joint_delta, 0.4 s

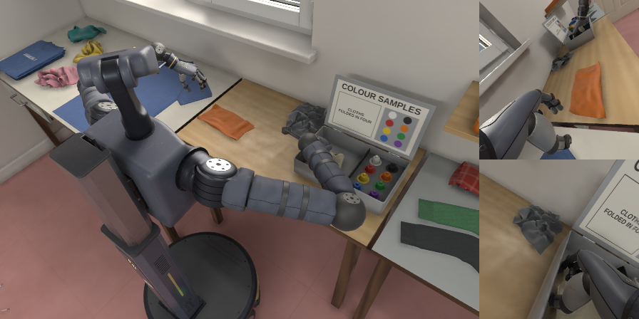R joints 64 66 -84 115 42 -51 70, 528 -257 22, 2 17 -99, 100 -5 1, 27, tips 15 17 124, 15 76 125, 6 43 74, -10 40 66, -21 39 60. L joints 62 70 -62 88 116 -62 -56, 541 346 112, 6 -12 -99, -47 87 -14, 50, tips 15 -15 124, 24 -79 126, 7 -79 125, -10 -40 66, -21 -39 60. Torso joints 601. Base. Camera -259 -649 1006, 47 47 -75, 61 -79 -11

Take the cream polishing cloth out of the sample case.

R495498499496494503503499t500502500i500499500m500500500r500500500l500500500 L500499500499500500500501t500500500i500501500m500500500r500500500l500500500 B500500500
